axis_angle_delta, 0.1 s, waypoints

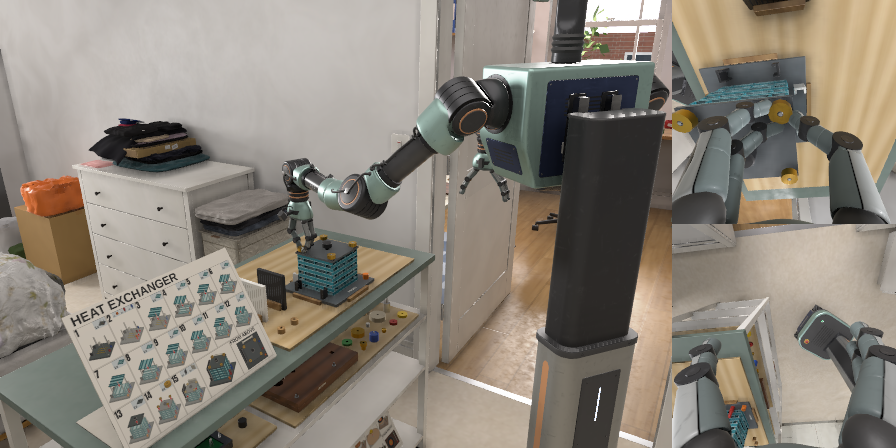R 583 -170 226, -1 0 -100, -83 -56 1, 126, tips 0 -80 143, 12 78 144, -12 79 144. L 537 492 154, 0 -1 -100, 89 46 0, 10, tips 0 13 144, 12 -20 146, -12 -7 144. Base. Camera -940 847 759, 90 -28 -33, -31 -95 -3

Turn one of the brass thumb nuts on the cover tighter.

right position: 0.0 0.1 0.0; rotation: -0.23 -0.96 -0.14 0.7; thumb: 0.0 0.1 0.0; index: 0.0 0.0 0.0; middle: 0.0 0.0 0.0
left position: 0.0 0.1 0.0; rotation: 0.43 -0.19 -0.88 0.6; gripper: 0.0; thumb: 0.0 -1.7 -0.9; index: 0.0 2.1 -0.8; middle: 0.0 0.2 -0.1
base: 0.1 0.0 0.0
